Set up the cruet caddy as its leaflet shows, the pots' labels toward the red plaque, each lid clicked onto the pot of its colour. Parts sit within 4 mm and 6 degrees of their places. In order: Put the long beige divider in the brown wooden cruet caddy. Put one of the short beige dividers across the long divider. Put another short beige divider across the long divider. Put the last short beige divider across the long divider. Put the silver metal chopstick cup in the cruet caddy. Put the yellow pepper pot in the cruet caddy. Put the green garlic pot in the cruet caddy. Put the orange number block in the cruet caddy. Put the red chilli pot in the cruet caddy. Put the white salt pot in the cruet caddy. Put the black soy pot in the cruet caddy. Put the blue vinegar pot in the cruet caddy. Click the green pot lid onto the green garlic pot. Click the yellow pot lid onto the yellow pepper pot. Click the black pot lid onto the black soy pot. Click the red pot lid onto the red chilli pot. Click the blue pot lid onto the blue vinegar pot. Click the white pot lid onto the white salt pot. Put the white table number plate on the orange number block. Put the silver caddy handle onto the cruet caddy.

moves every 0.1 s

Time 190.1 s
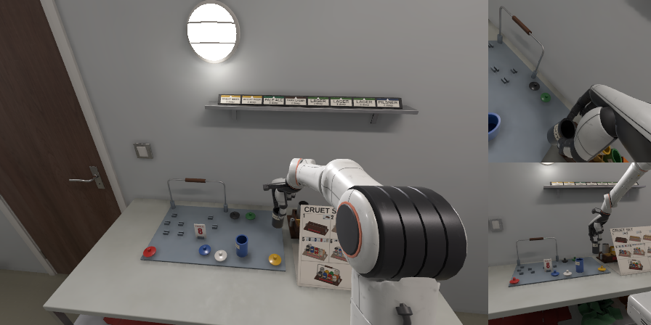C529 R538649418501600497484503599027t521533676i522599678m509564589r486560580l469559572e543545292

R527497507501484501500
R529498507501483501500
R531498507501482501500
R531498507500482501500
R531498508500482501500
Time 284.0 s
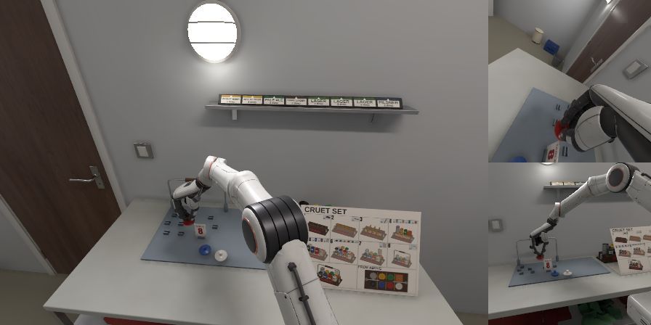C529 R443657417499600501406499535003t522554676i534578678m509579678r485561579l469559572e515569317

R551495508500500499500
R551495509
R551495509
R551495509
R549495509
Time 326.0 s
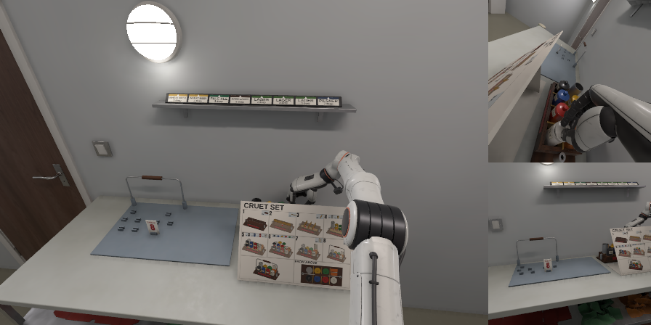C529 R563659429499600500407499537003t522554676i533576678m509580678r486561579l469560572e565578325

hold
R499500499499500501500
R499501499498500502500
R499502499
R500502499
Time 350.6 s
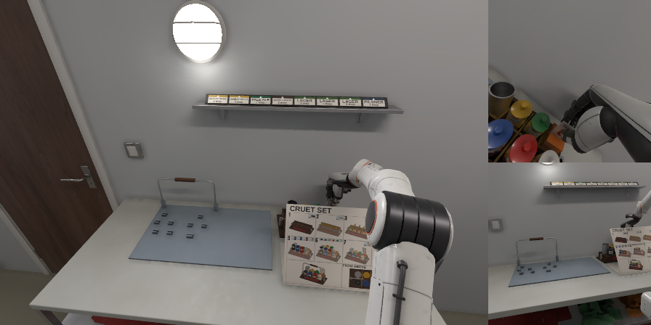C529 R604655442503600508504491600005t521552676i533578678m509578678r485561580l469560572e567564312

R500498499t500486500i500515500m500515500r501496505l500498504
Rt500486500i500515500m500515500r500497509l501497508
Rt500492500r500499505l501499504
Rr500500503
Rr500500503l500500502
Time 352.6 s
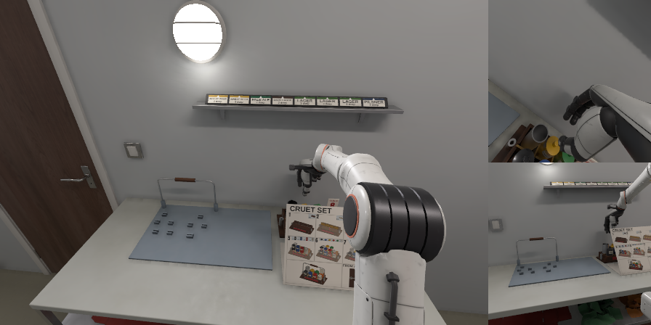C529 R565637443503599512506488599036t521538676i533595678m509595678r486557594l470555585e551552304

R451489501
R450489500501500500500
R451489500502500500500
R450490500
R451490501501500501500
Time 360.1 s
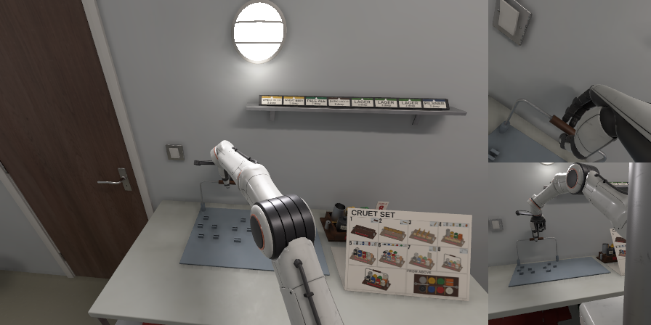C529 R481640459501599517508483598023t522543676i533587678m509587678r486557594l470555585e518570319

Rt500503500i500495500m500495500
Rt500503500i500495500m500495500
Rt500504501i500495500m500499500
Rt500505499i500497499m500497498r500500499l500500499
R501499498t501517495i499493497m499492496r500500496l500501497
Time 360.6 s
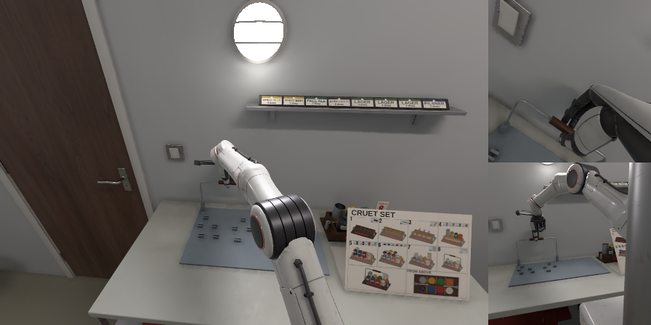C529 R481640459501599517508483598017t522545677i534583679m509583678r486557594l470555585e518570319

Rt502527489i497487494m499486493l501500496
Rt503529489i497486494m499485493r500500496l501501496
Rt503529489i497484494m499484493r500500496l501501496
Rt503529490r500500496
Rr500501496l500501497
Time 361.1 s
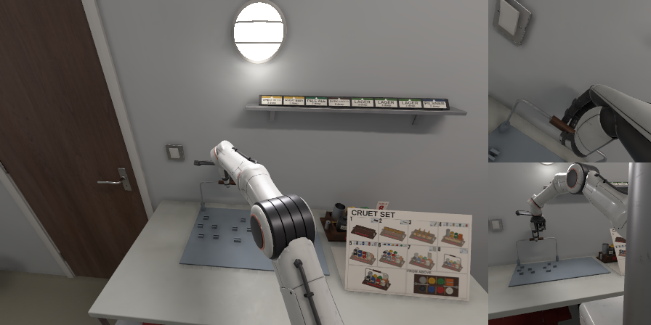C529 R481640459501599517508483598014t521547676i533582678m508582678r486557587l470557578e518570319

Rr500501496l500501497
hold
R501494498r500501496l500501497
R501487499
R501477499
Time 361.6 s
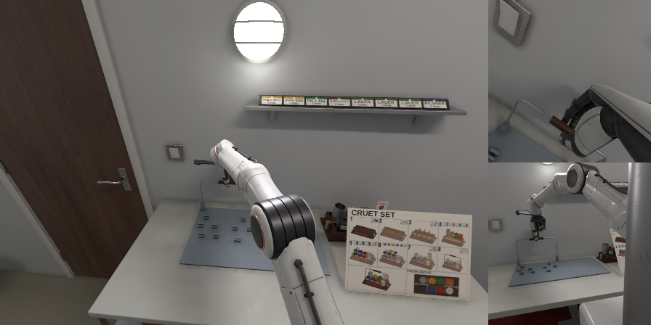C529 R481638459501599517508483598014t521547676i533582678m508582678r486558582l469559574e518570318

R501470498r499502498l500501498
R501470499
R501474499
R501482499
R501491498
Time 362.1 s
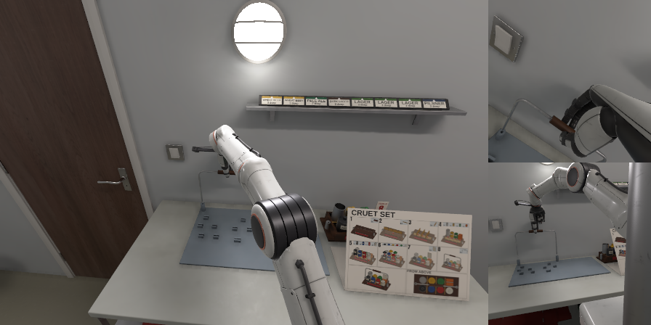C529 R481625459501599517508483598014t521547676i533582678m508582678r486560580l469560572e518569318

hold
R501499499
hold
hold
R502489498
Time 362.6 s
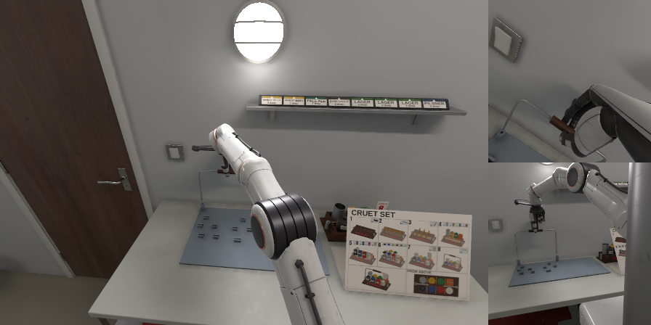C529 R481625459501599517508483598014t521547676i533582678m508582678r486560580l469560572e518569318

R503478498
R507467498
R513465497
R521467495
R528471493
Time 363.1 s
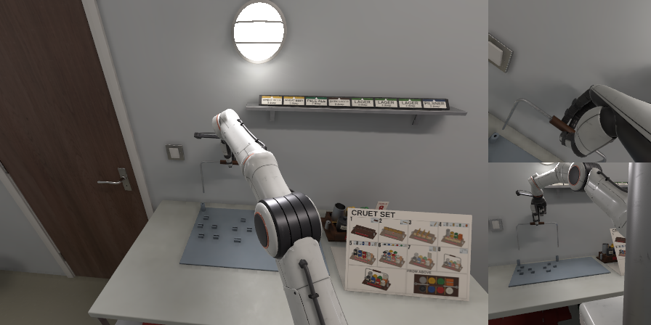C529 R486610458502599517508483598014t522547676i533582678m508582678r486560580l469560572e520567317

R536478491499499500500
R544484491
R550492490
R554497489
R555500488
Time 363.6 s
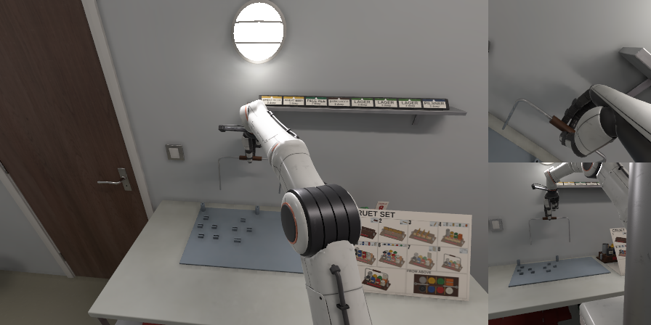C529 R510604454501599516507484598014t522547676i533582678m508582678r486560580l469560572e531557309

R555500488
R554501488499499500500
R553501489
R555501489
R555501488
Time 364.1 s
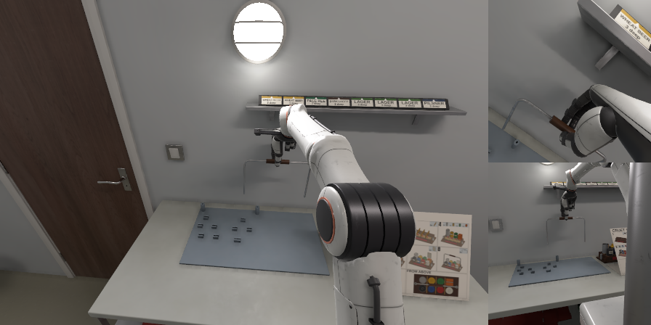C529 R539605448501599516506484599014t522547676i533582678m508582678r486560580l469560572e542550302

R554501488
R555501488
R554501489500499499500
R554501489
R553501489
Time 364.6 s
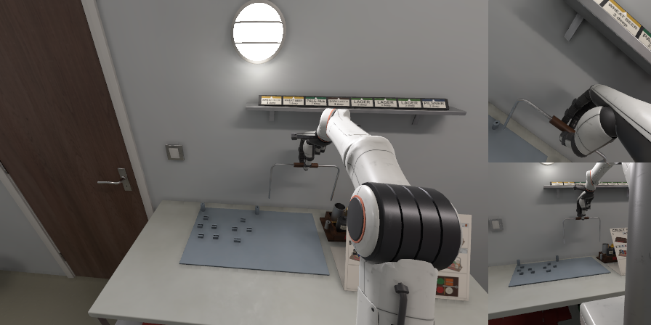C529 R569606443502599516504484599014t522547676i533582678m508582678r486560580l469560572e551549298

R554501488
R553502489
R553502489
R554502489
R553501488500499500500
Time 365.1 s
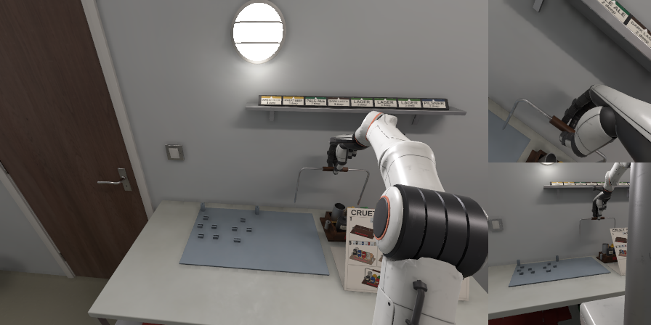C529 R598608437502599515505485599014t522547676i533582678m508582678r486560580l469560572e561551299

R552502489
R553503489
R551507489
R548511489500500499500
R538516491
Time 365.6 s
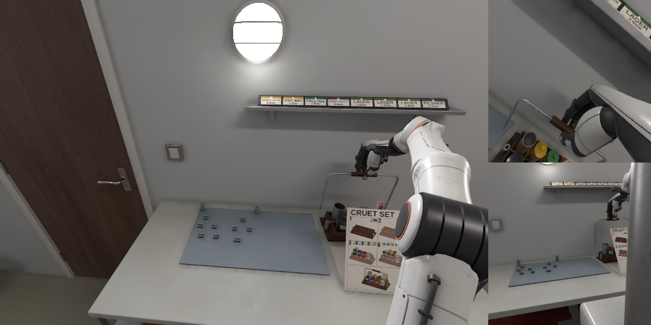C529 R626612432502599515503485599014t522547676i533582678m508582678r486560580l469560572e573558302

R529520494
R517521496
R509521497
R502516498
R499511498
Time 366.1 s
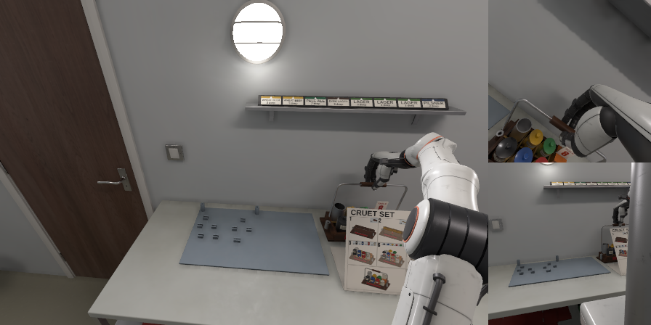C529 R636623430502599515503485599014t522547676i533582678m508582678r486560580l469560572e578562304

R498505499
R498503499
R499502499
hold
R499499499500499500500
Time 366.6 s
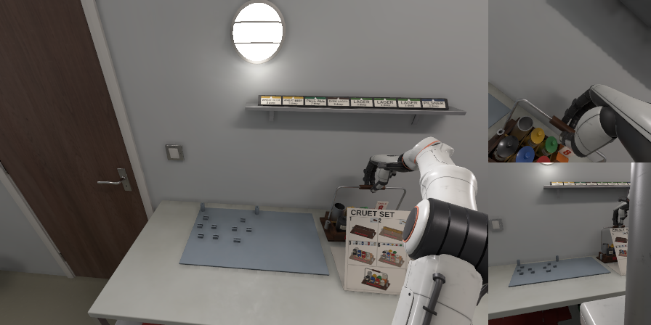C529 R635626430503599515503485599014t522547676i533582678m508582678r486560580l469560572e578561304

hold
hold
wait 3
R498498499
Rt502530489m500486494r500501499
R498498498
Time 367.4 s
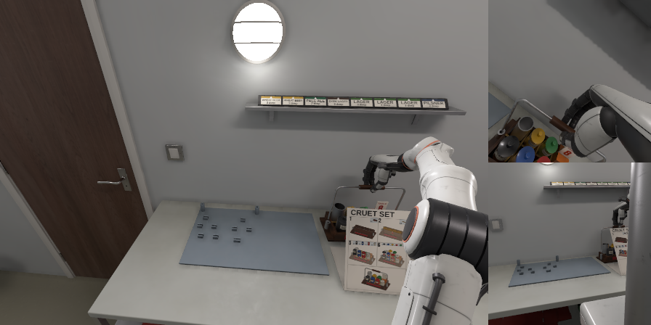C529 R635626430502599515502485599014t521547676i533582678m509582678r486560579l469560572e578562304

hold
R499498499
hold
R499500498
R500503497500501500500
R500504496
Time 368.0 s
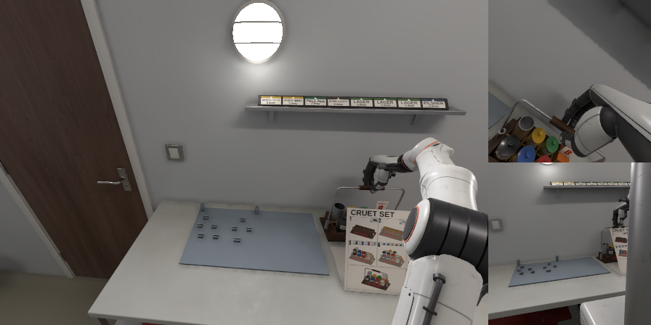C529 R635627430502599515503485599014t521547676i533582678m510582678r486561579l469560572e578561303

R500503497
R499502498
hold
hold
hold
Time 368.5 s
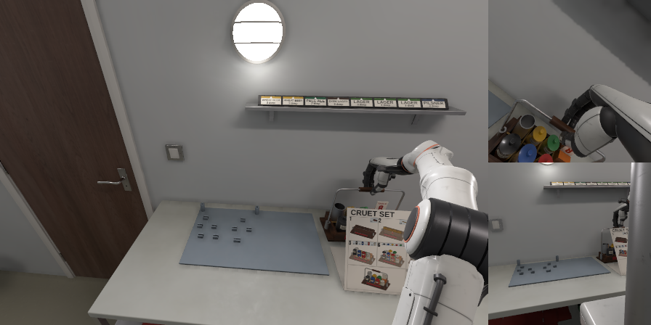C529 R635629429502599515503485599014t521547676i533582678m510582678r486561579l469560572e578561303

R499500500500501499500
R499502500500502499500
R499502500
R499502499
R499505499
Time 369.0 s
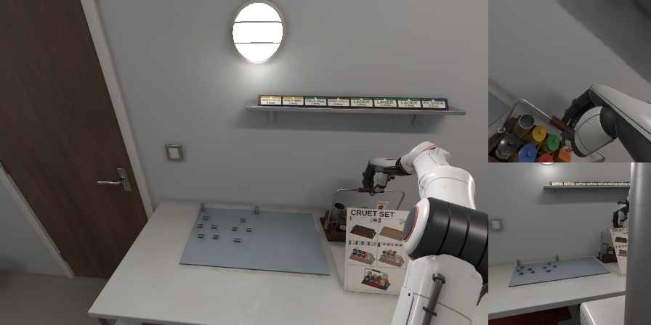C529 R635630430503599515505485599014t521547676i533582678m510582678r486561579l469560572e577561303

R499508499
R499511499
R499513498
R499514498
R499512499
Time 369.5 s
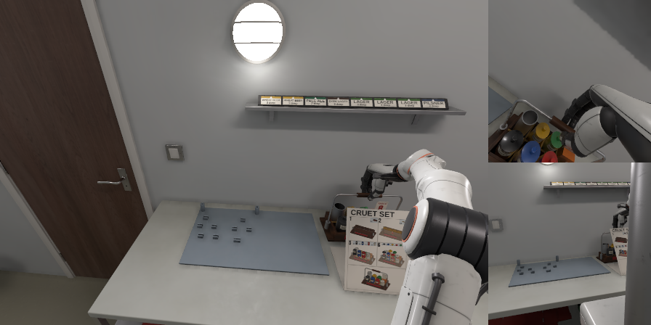C529 R635637430503599514505485599014t521547676i533582678m510582678r486561579l469560572e578562304

R499508499t503530489i498485495m498485493
R499505499
R499502498
R499502498
hold
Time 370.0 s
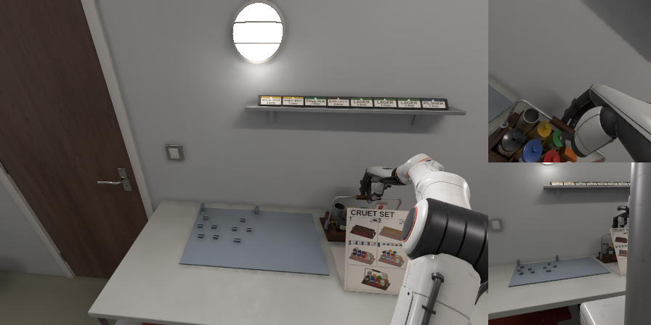C529 R635640430504599515505485599014t521547676i534582678m508582678r486561579l469560572e578562304

R499502499500500500500
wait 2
R499503499t502516496i498493498m500492497
Rt501500500i500499500m500499500
Rt500499500i500501500m500501500
Rt500499500i500502500m500502500
Rt500499500i500502500m500502500
Rt500498500i500503500m500503500
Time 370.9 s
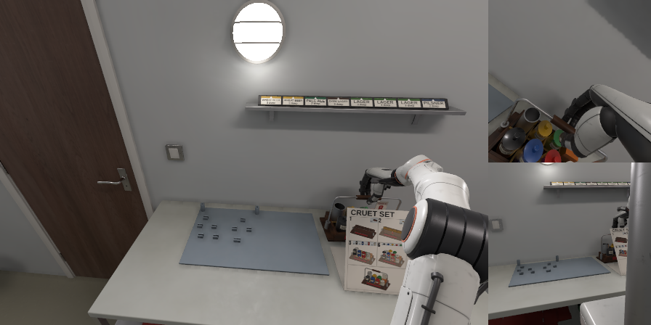C529 R635641430503599515505485599018t522545676i534584678m509584678r486561579l469560572e578562304

Rt500492500i500510500m500510500r500500504l501498505
Rt500487500i500515500m500515500r500498505l500498504
Rt500488500i500515500m500514500r500497510l501497508
Rt500493500l500499505
Rt500498500r500500505l501500505
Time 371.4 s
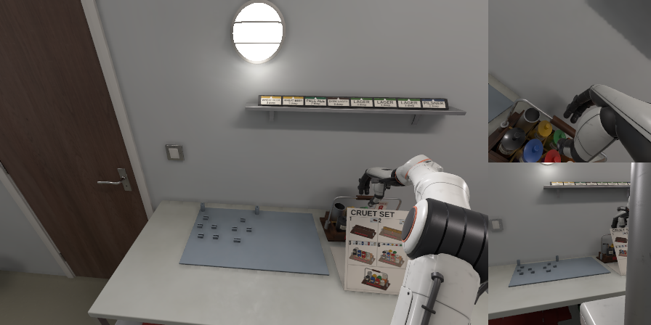C529 R635641430503599515505485599049t521531676i534601678m509601678r486557589l469556580e578562304

Ri499501500r500500503l501500502
Rr500500503l501500502
Rl500500502
Rr500499502l500500502
R499498499l500499502
R499494499r500500501
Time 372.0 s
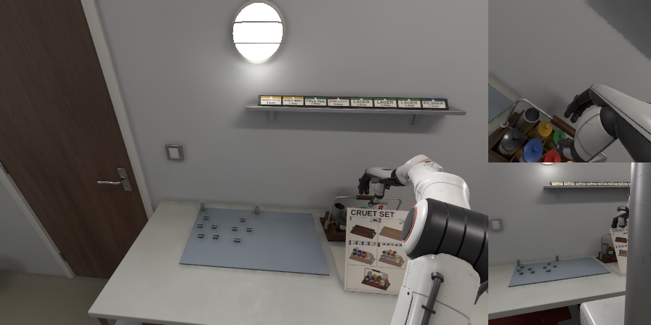C529 R635641430503599515505485599050t521531676i533602678m509602678r486557593l469556584e578562304

R499488499l501499501
R499480499
R500473499
R500468497
R501465494
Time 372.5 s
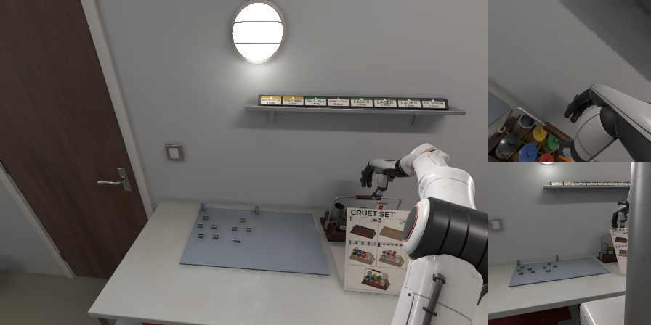C529 R635629429503599515505485599050t521531677i533602678m509602678r486557594l470555585e577560303

R503465488
R505468482
R507474475
R509477469
R508481468
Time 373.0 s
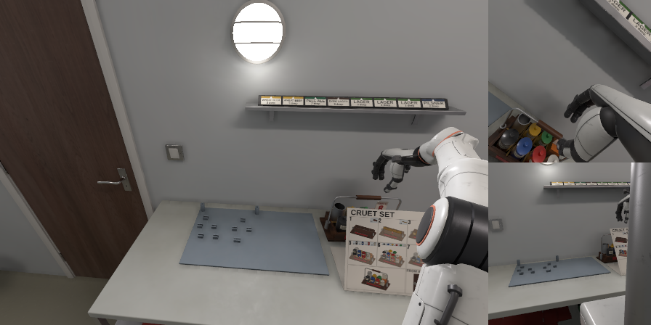C529 R639614419504599515505484599050t521531677i533602678m509602678r486557594l470555585e575554295

R507485473
R506489479
R504492484
R502494490
R500497495
